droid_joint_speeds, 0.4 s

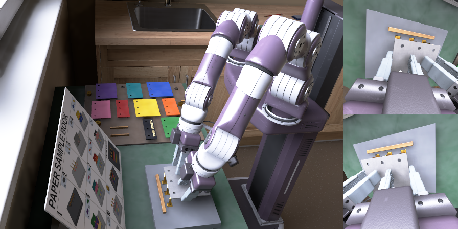R joints -54 55 10 58 -2 38 57, 421 302 884, 20 25 -95, 0 -97 -25, 38. L joints 39 24 31 89 31 39 -62, 421 389 884, 21 -24 -95, 0 -97 25, 38. Torso joints 668. Base. Camera 623 941 1555, -20 -79 -59, -98 19 8

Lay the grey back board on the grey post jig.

[0.03, 0.07, -0.02, -0.07, 0.02, 0.02, -0.04, 0.61, -0.03, 0.07, -0.01, -0.06, 0.01, -0.01, 0.02, 0.61, 0.000, 0.000, 0.000, 0.000]
